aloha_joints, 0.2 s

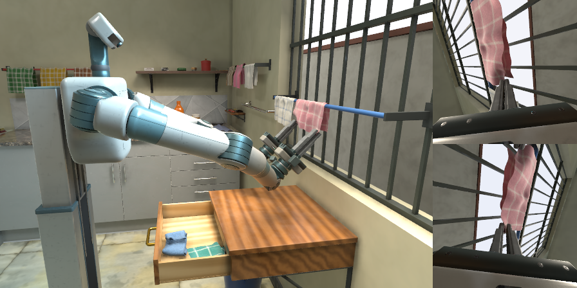R joints 75 11 -116 61 -55 -91 47, 861 -88 1160, 71 0 70, -70 1 71, 9. L joints 66 17 -94 63 -73 -79 44, 867 121 1169, 71 0 71, 71 0 -71, 2. Torso joints 772. Base. Camera 303 -1086 1372, 15 96 -23, 99 -16 -1
[1.149, 0.304, -1.636, 1.098, -1.282, -1.380, 0.759, 0.01, 1.308, 0.200, -2.027, 1.072, -0.963, -1.596, 0.820, 0.07, 0.772, 0.000, 0.000, 0.000]

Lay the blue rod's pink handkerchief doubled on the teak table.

[1.150, 0.311, -1.637, 1.113, -1.279, -1.377, 0.749, 0.00, 1.311, 0.205, -2.026, 1.086, -0.960, -1.597, 0.812, 0.07, 0.772, 0.000, 0.000, 0.000]
